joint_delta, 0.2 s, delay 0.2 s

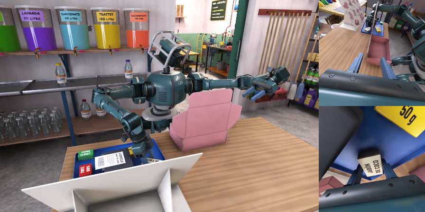R joints 107 47 -111 75 116 -69 -36, 582 -269 876, 18 31 -94, -86 51 1, 52. L joints 101 58 -75 68 145 -93 -63, 505 272 1097, 3 -87 -49, -100 -3 -1, 50. Torso joints 255. Base. Camera 1210 -424 1429, -87 27 -40, 30 95 0

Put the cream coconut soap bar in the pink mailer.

R513509506505501483501498 L500501500501500500500500 B500500500
